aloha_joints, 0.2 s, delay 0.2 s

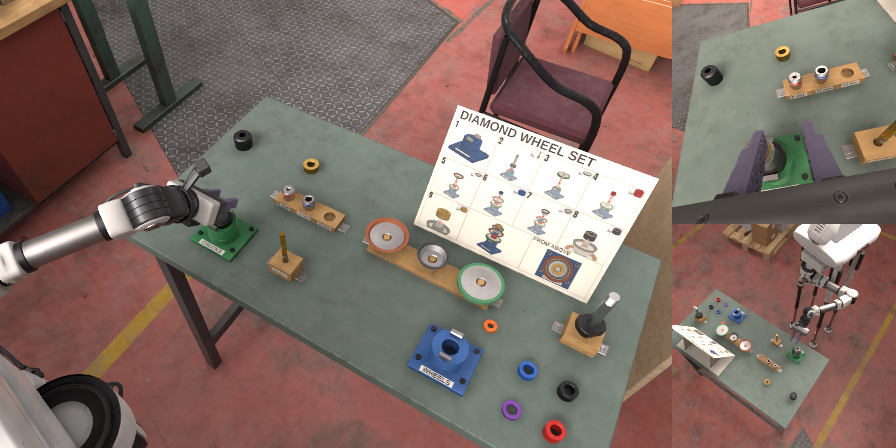R joints -108 92 82 128 114 55 -41, 677 299 179, 74 18 -65, 22 -98 -2, 36. Torso joints 668. Base. Camera 331 -361 1007, 44 42 -79, 69 -72 0
[-1.877, 1.611, 1.424, 2.228, 1.990, 0.967, -0.721, 0.32, 0.668, 0.000, 0.000, 0.000]

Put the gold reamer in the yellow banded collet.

[-1.721, 1.655, 1.410, 2.416, 2.147, 1.195, -1.123, 0.32, 0.667, 0.000, 0.000, 0.000]
